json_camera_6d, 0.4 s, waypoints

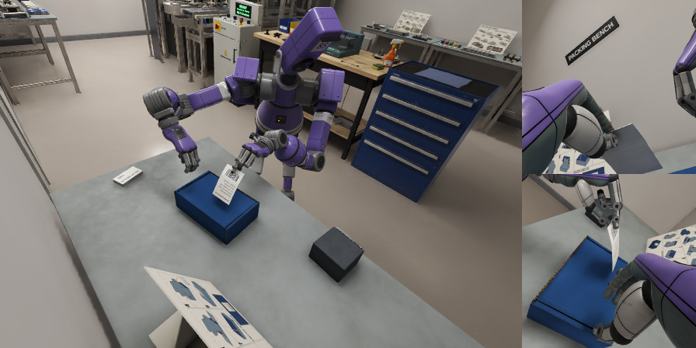R -252 -36 904, -10 76 64, 76 47 -45, 36, tips 15 21 124, 21 73 125, 4 72 125, -13 73 121. L -85 -12 851, -58 80 -15, 14 28 95, 0, tips 15 -42 123, 17 -51 125, 7 -45 63, -10 -43 56. Base. Camera 739, 10 -77 -63
{"right": {"position": [-0.252, -0.036, 0.904], "rotation": [0.647, -0.439, 0.623, 0.756, 0.473, -0.452], "gripper": 0.036, "thumb": [0.015, 0.021, 0.124], "index": [0.021, 0.073, 0.125], "middle": [0.004, 0.072, 0.125], "ring": [-0.013, 0.073, 0.121]}, "left": {"position": [-0.085, -0.012, 0.851], "rotation": [-0.803, -0.531, 0.271, 0.136, 0.281, 0.950], "gripper": 0.000, "thumb": [0.015, -0.042, 0.123], "index": [0.017, -0.051, 0.125], "middle": [0.007, -0.045, 0.063], "ring": [-0.010, -0.043, 0.056]}, "base": [0.000, 0.000, 0.000]}

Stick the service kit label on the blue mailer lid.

{"right": {"position": [-0.252, -0.037, 0.904], "rotation": [0.648, -0.440, 0.622, 0.756, 0.472, -0.453], "gripper": 0.036, "thumb": [0.015, 0.021, 0.124], "index": [0.021, 0.072, 0.126], "middle": [0.004, 0.072, 0.125], "ring": [-0.013, 0.073, 0.121]}, "left": {"position": [-0.136, -0.007, 0.863], "rotation": [-0.802, -0.531, 0.273, 0.137, 0.282, 0.950], "gripper": 0.000, "thumb": [0.020, -0.063, 0.113], "index": [0.022, -0.026, 0.111], "middle": [0.007, -0.045, 0.063], "ring": [-0.010, -0.042, 0.056]}, "base": [0.000, 0.000, 0.000]}
